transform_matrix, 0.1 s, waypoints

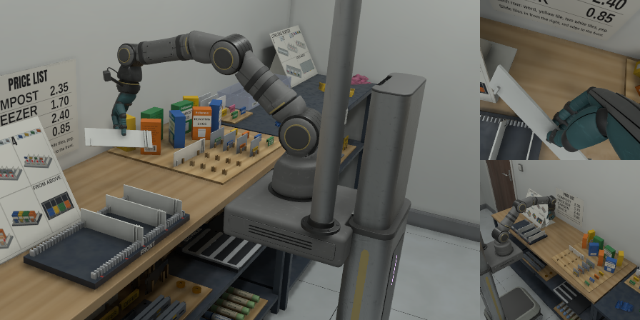R 565 65 209, -47 45 -76, 69 -35 -63, 0, tips 11 32 104, 17 44 104, 4 43 103. Base. Camera -396 1326 757, 40 -84 -36, -89 -45 6
matrix: 0.550 0.692 -0.467 0.565 0.821 -0.347 0.453 0.065 0.151 -0.633 -0.760 0.209; gripper: 0.000; thumb: 0.011 0.032 0.104; index: 0.017 0.044 0.104; middle: 0.004 0.043 0.103
base: 0.000 0.000 0.000

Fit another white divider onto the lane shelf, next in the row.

matrix: 0.707 0.509 -0.491 0.536 0.707 -0.543 0.453 0.149 -0.036 -0.668 -0.744 0.209; gripper: 0.001; thumb: 0.013 0.043 0.100; index: 0.017 0.037 0.102; middle: 0.004 0.039 0.100
base: 0.001 0.001 0.000
